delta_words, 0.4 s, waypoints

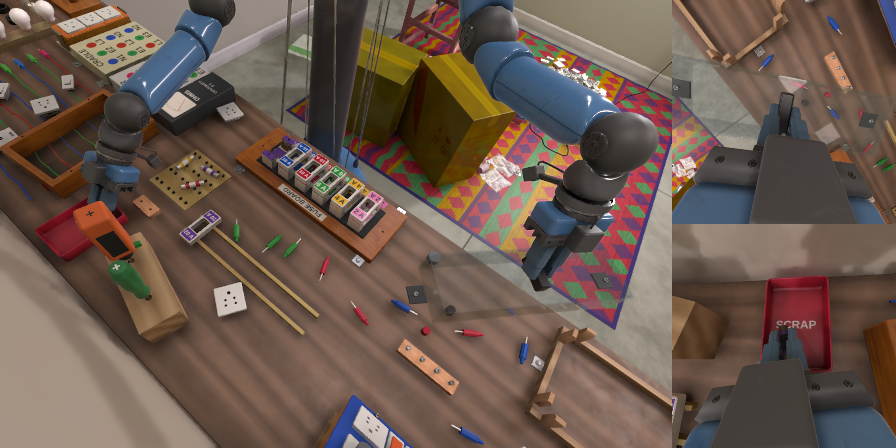R -430 645 391, -34 71 -62, -88 0 48, 13. L 392 475 233, 4 94 -33, -99 0 -12, 18. Base. Camera 1529, 9 85 53, 99 -11 0

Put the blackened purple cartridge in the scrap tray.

R down 9 open 15 L up 1 away 1 tipaway 0 close 18 B500500500
